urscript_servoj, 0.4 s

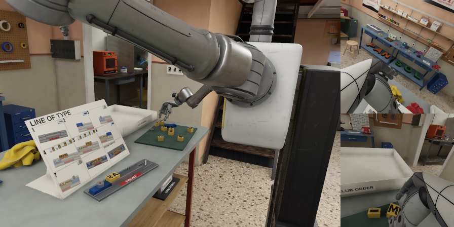R joints 36 81 -85 61 22 12 122, 611 -713 57, 27 37 -89, 80 -60 0, 25, tips 14 22 134, 16 80 135, 7 47 80, -11 44 71. L joints 97 72 -51 117 -107 78 -49, 582 99 588, 43 -70 -57, -80 -59 11, 104, tips 9 10 133, 25 -112 135, 6 -113 135, -11 -113 131. Torso joints 837. Base. Camera 59 791 542, 30 -91 -27, -94 -33 4
servoj([0.6270, 1.4119, -1.4854, 1.0675, 0.3804, 0.2059, 2.1367]) # right
rq_move(193) # right
set_thumb([0.014, 0.022, 0.134]) # right
set_index([0.016, 0.080, 0.135]) # right
set_middle([0.007, 0.047, 0.080]) # right
set_ring([-0.011, 0.044, 0.071]) # right
servoj([1.6907, 1.2533, -0.8929, 2.0403, -1.8710, 1.3612, -0.8618]) # left
rq_move(0) # left
set_thumb([0.009, 0.010, 0.133]) # left
set_index([0.025, -0.112, 0.135]) # left
set_middle([0.006, -0.113, 0.135]) # left
set_ring([-0.011, -0.113, 0.131]) # left
set_torso([0.837])
set_base([0.000, 0.000, 0.0000])

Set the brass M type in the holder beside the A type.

servoj([0.6244, 1.3755, -1.4866, 1.0247, 0.3886, 0.2146, 2.1267]) # right
rq_move(194) # right
set_base([0.000, 0.000, -0.0003])
